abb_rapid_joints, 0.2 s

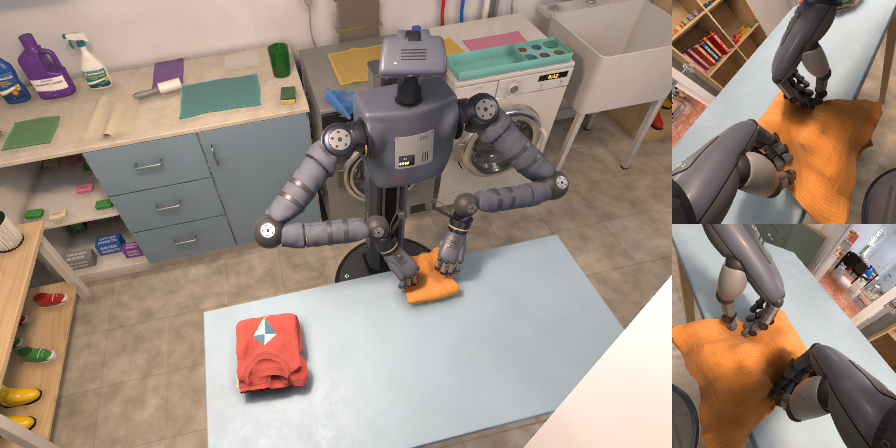R joints 52 54 -85 136 29 -63 58, 361 -98 23, -8 6 -100, 85 53 -4, 0, tips 15 40 123, 21 54 124, 4 56 124, -12 52 122, -27 54 110. L joints 47 38 -81 133 27 -74 57, 352 22 25, -8 -5 -100, -81 59 3, 8, tips 15 -35 124, 21 -58 125, 4 -58 125, -12 -59 121, -28 -60 110. Torso joints 671. Base. Camera 1121 -456 1237, -65 13 -75, 26 96 -6
T_ROB_R: MoveAbsJ [51.6,54.3,-85.0,136.4,29.4,-63.0,58.3], vmax, fine, tool0;
T_ROB_R: g_MoveTo 0.3;
T_ROB_R: Set_thumb [15.3,40.0,122.7];
T_ROB_R: Set_index [20.6,54.1,124.5];
T_ROB_R: Set_middle [4.1,56.5,124.5];
T_ROB_R: Set_ring [-12.3,51.9,121.5];
T_ROB_R: Set_little [-27.1,54.1,109.6];
T_ROB_L: MoveAbsJ [47.3,38.3,-81.3,133.0,26.9,-73.6,57.1], vmax, fine, tool0;
T_ROB_L: g_MoveTo 7.6;
T_ROB_L: Set_thumb [15.3,-35.5,124.4];
T_ROB_L: Set_index [21.3,-58.0,125.0];
T_ROB_L: Set_middle [3.9,-58.0,125.5];
T_ROB_L: Set_ring [-12.1,-59.0,121.3];
T_ROB_L: Set_little [-27.9,-60.1,109.5];
Set_torso [670.9];
Set_base [0.0,0.0,0.0];

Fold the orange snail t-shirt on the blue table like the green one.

T_ROB_R: MoveAbsJ [51.8,54.2,-86.2,136.0,28.6,-62.3,58.8], vmax, fine, tool0;
T_ROB_R: g_MoveTo 1.6;
T_ROB_R: Set_thumb [15.3,38.0,123.7];
T_ROB_R: Set_index [20.6,54.1,125.5];
T_ROB_R: Set_middle [4.1,56.2,124.5];
T_ROB_R: Set_ring [-12.3,51.6,121.5];
T_ROB_R: Set_little [-27.1,53.8,109.6];
T_ROB_L: MoveAbsJ [47.3,38.4,-82.4,132.5,26.2,-72.8,57.6], vmax, fine, tool0;
T_ROB_L: g_MoveTo 9.0;
T_ROB_L: Set_thumb [15.0,-34.7,124.9];
T_ROB_L: Set_index [20.3,-58.0,126.0];
T_ROB_L: Set_middle [3.1,-58.4,125.8];
T_ROB_L: Set_little [-27.8,-60.2,109.5];
Set_torso [688.8];
